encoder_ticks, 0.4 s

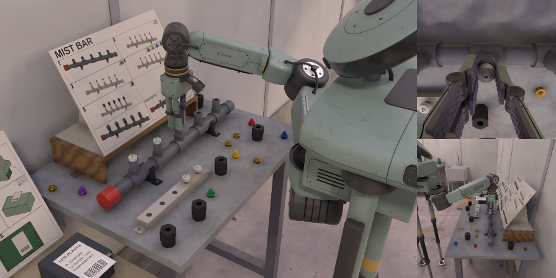R joints 67 107 -72 95 -71 106 -147, 697 -140 113, 0 0 -100, 0 -100 0, 20. Torso joints 578. Base. Camera -32 819 798, 46 -71 -53, -84 -55 0
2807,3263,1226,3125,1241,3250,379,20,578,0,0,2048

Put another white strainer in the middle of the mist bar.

2807,3262,1225,3125,1241,3249,379,38,578,0,0,2048
